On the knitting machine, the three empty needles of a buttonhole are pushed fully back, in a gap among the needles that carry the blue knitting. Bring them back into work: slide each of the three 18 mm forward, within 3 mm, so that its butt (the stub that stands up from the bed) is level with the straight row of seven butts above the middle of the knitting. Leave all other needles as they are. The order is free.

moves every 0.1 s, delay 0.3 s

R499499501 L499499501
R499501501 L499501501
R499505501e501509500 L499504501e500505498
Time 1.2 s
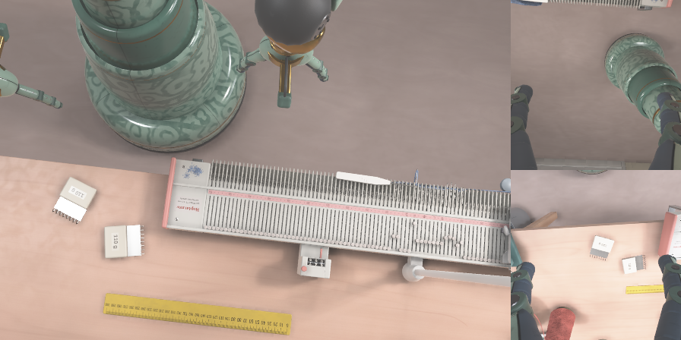C581 R424670300500600500599500488083t500451596i500549597e366633323 L509657305500600500401500512083t500550596i500451597e540624359

R499509501e501517499 L499509502e500512498
R499514502e501522499 L499513501e500517498
R499518502e501525498 L499517501e500520497
R499522501e501528498 L499522501e500523498
R499525501e501531498 L499525501e500524498
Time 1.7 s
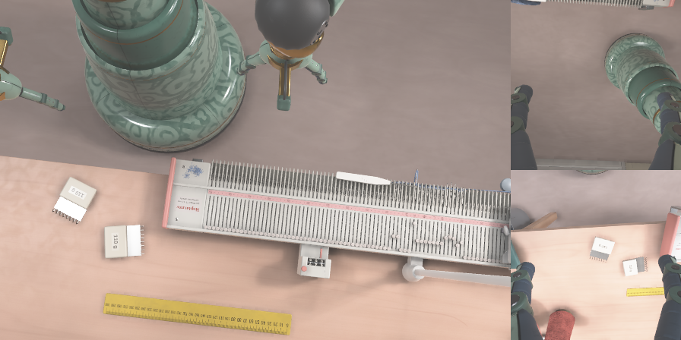C581 R424673300500600500599500488083t500450596i500549597e366637323 L509660305500600500401500512083t500550596i500451597e540627359

R499527501e501531498 L499527501e500524499
R499526501e501529498 L499525502e500523498
R500522501e501527498 L499522502e500522498
R500520501e501525498 L499520501e500521497
R499519501e501523497 L499519501e500520497
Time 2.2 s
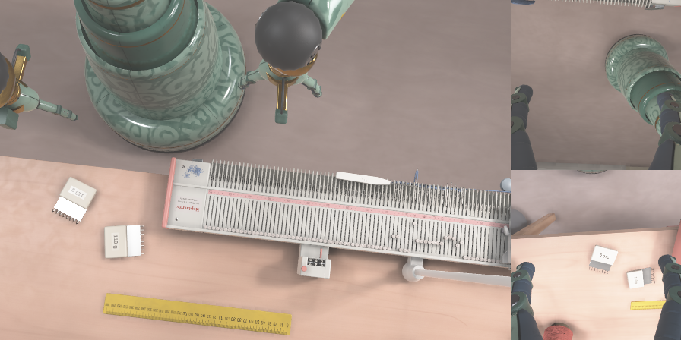C581 R424687300500600500599500488083t500450596i500549597e366653322 L509674305500600500401500512083t500550596i500451597e540640359

R499519502e500523498 L499519501e500520497
R499519501e500523497 L499518501e500520497
R499520501e501524497 L500519501e500520498
R499519501e501523497 L500519501e500519498
R499518501e501522497 L499518501e500518498
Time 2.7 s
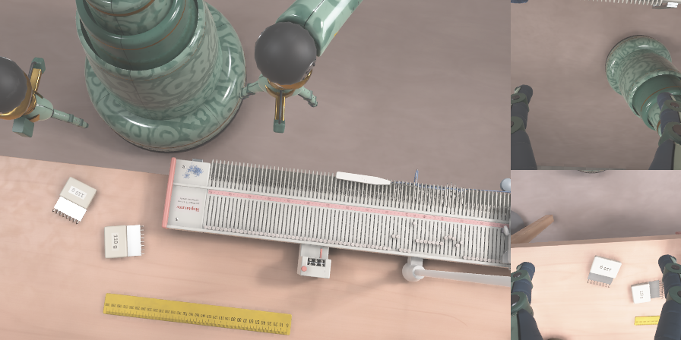C581 R424699301500600500599500488083t500450596i500549597e366667321 L509685305500600500401500512083t500550596i500451597e540651359

R499517501e501521497 L499517502e500517497
R500517502e501521497 L499517502e500517498
R500516502e501520497 L499516501e500516497
R499516501e500519497 L499516501e500515497
R499515501e500519497 L499515501e500515498
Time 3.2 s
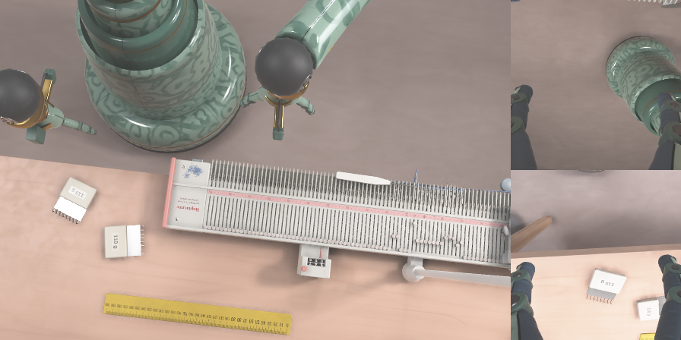C581 R424709300500600500599500488083t500450596i500549597e366679320 L509696305500600500401500512083t500550596i500451597e540662359

R499516501e500520497 L499516501e500516498
R499517501e501521496 L500516501e500516498
R499518501e501523496 L500518501e500517498
R500519501e501524496 L499519502e500518498
R500519501e501524496 L499518502e500518498
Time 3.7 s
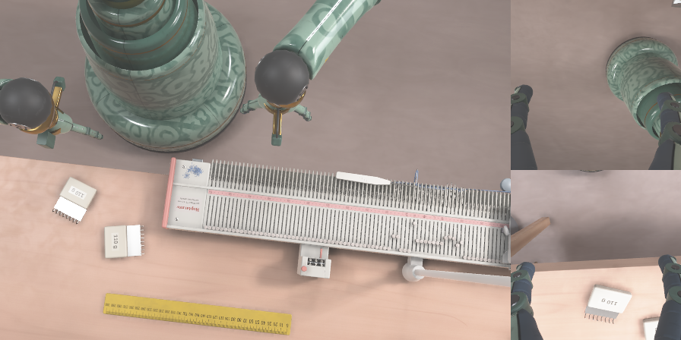C581 R424719300500600500599500488083t500450596i500549597e366690318 L509705305500600500401500512083t500550596i500451597e540671359

R499516501e501523496 L499516501e500518498
R499511501e501520496 L499512501e499516498
R499507501e501513497 L500507502
R499502502
L499499501
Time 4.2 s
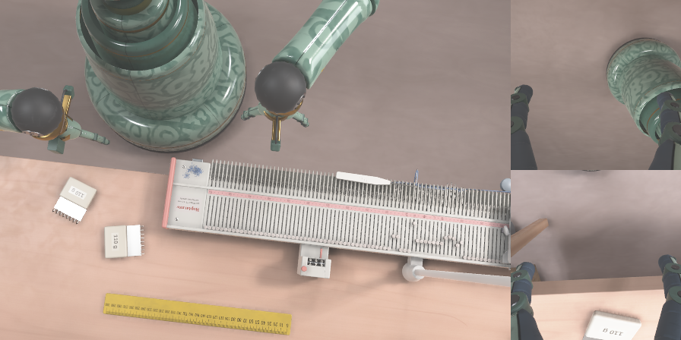C581 R424729300500600500599500488083t500450596i500549597e366703316 L508715305500600500401500512083t500550596i500451597e540680359

hold
hold
hold
hold
hold
hold
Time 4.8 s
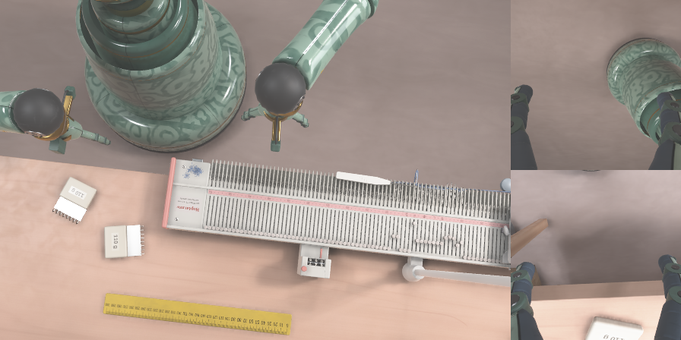C581 R424730301500600500599500488083t500450596i500549597e366706315 L509716305500600500401500512083t500550596i500451597e540682359

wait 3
L502497499499505500500t500496500i500506500
L505493496498512500500t500488500i500512500
L509490491497523499500t500488500i500512500
L514488486496534498500t500490500i500511500
L521486480495542497500t500493500i500511500
L525486476494547496500t500495500i500511500
L527488474493549495500t500495500i500511500
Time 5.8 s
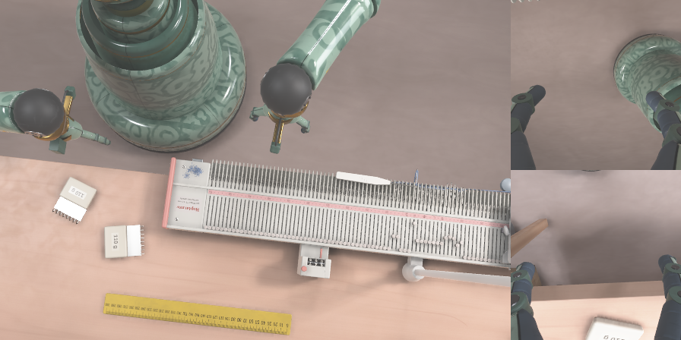C581 R424730301500600500599500488083t500450596i500549597e366706315 L511714302500600497405501531067t500539597i500461597e540682359

L529490472492550494500t500495500i500511500
L530494471492550492500t500493500i500512500
L530497472492549490500t500492500i500513500
L529500472492549488500t500492500i500506500
L529503472492549487500t500488500i500506500
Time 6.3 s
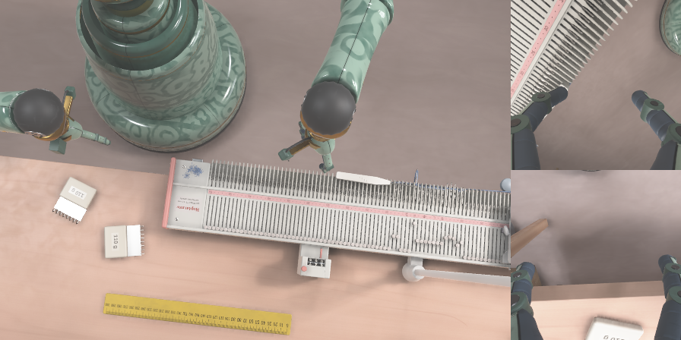C581 R424730301500600500599500488083t500450596i500549597e366706315 L525708288500599485462514591043t500530597i500477597e540684354

L529506472493548486500t500487499
L529507472493548484500t500497499i500507498
L528508472493548482500t500499499i500509498
L527508474493546482500t500495500i500506500
L524508478494541483500t500496501
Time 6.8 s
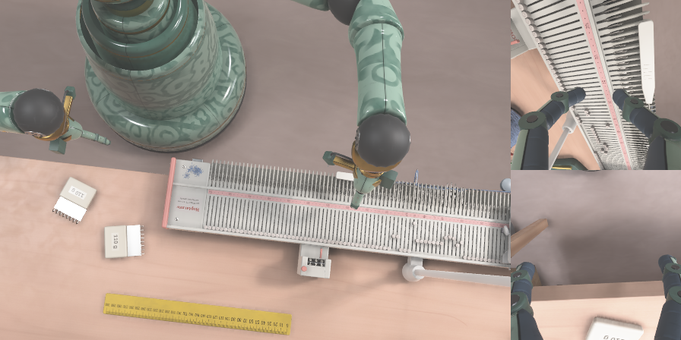C581 R424730301500600500599500488083t500450596i500549597e366706315 L542709272501595470552525581016t500515597i500488597e537689345

L519507482494536484500t500496500i500504500
L515506486496530486500t500495500i500503500
L512504489497523488500t500494500
L507502493498515492500t500495500
L504501497498509495500t500496500
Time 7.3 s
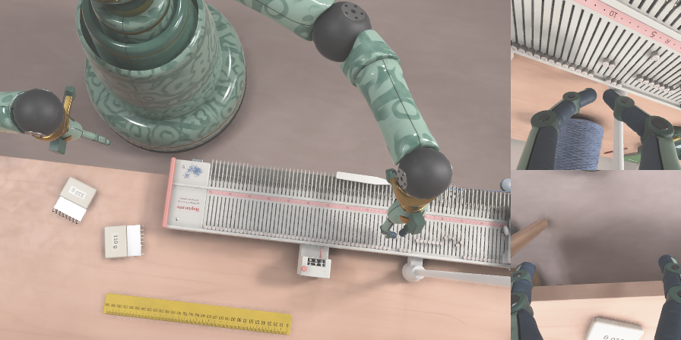C581 R424730301500600500599500488083t500450596i500549597e366706315 L556714258501591458599506515003t500510597i500496597e532692332

Lt500497498i500506497
L499499501500501499500t500497498
Lt500497498
hold
hold
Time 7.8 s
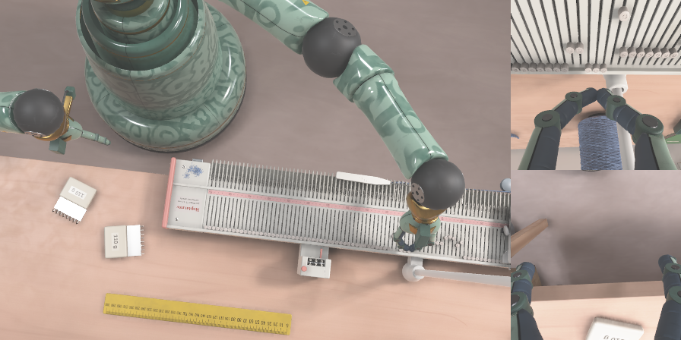C581 R424730301500600500599500488083t500450596i500549597e366706315 L560716254501589454599493489000t500505597i500497597e528691327

hold
L498498503
hold
L498498503
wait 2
L499501499
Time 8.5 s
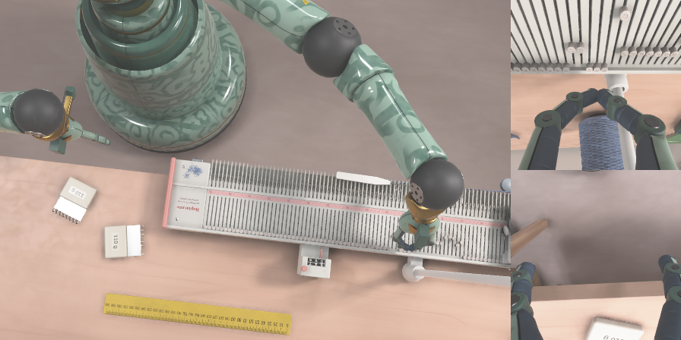C581 R424730301500600500599500488083t500450596i500549597e366706315 L560715254502589455599492488000t500505596i500498597e528691327

L499504497
L499507496
L499509497
L498508498
L498506499
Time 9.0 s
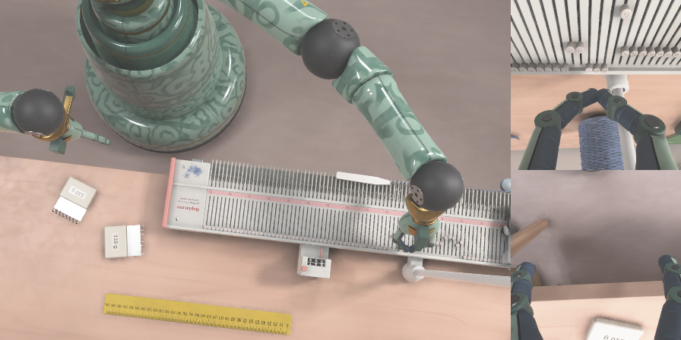C581 R424730301500600500599500488083t500450596i500549597e366706315 L560716253501589455599492488000t500505596i500498597e528691326

L499504501
L499503502
L498502502
L498501503i500505498
L499501504
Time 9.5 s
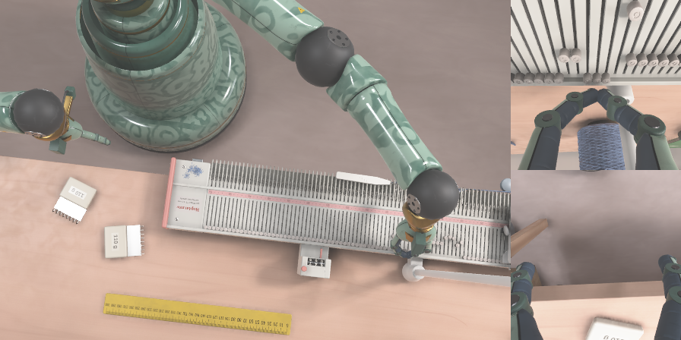C581 R424730301500600500599500488083t500450596i500549597e366706315 L560721251502589455599492488000t500505596i500498597e526691324

L499501506
L500501508
L500501508500500500500
L500500508
L500500506
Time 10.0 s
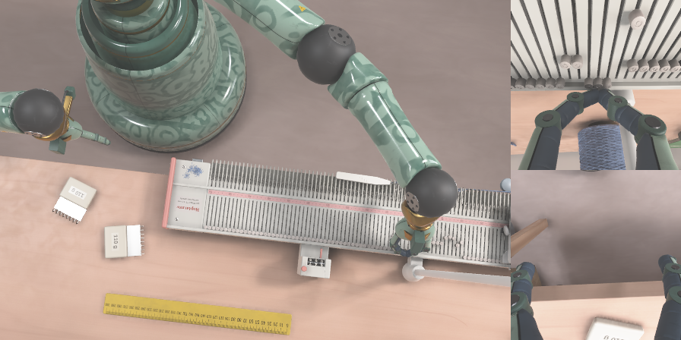C581 R424730301500600500599500488083t500450596i500549597e366706315 L560721252502589454599492488000t500506596i500498596e527692325

L499501503
L499501500
L499501499
L499501501
L499500504
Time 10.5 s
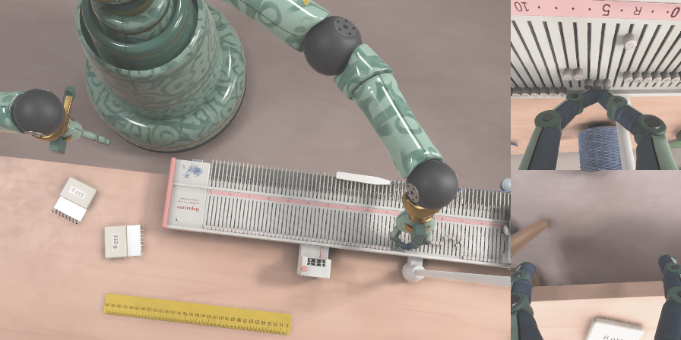C581 R424730301500600500599500488083t500450596i500549597e366706315 L561721254502589454599492488000t500506596i500498596e529694329

L499499507
L499499507
L499499505
L499499504
hold
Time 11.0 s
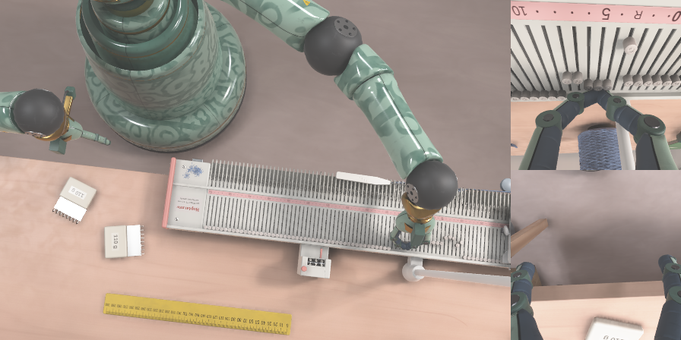C581 R424730301500600500599500488083t500450596i500549597e366706315 L561722255502589455599492488000t500505596i500498597e530694329

hold
L499499501
Li500505498
hold
hold
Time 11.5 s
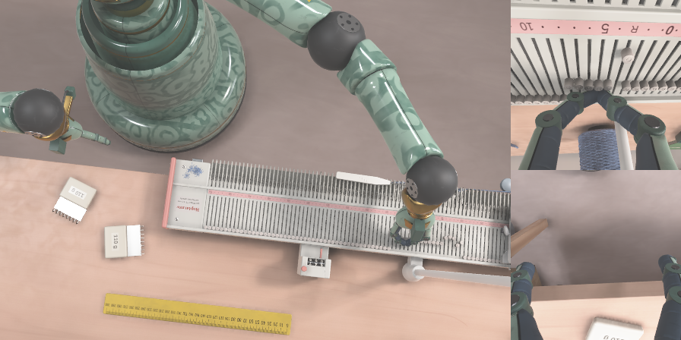C581 R424730301500600500599500488083t500450596i500549597e366706315 L561722256502589455599492488000t500505596i500498597e531694331

L498497501i500505498
L498495500
L499490500
L499484501t500497499i500505498
L499476505t500508503i500493502
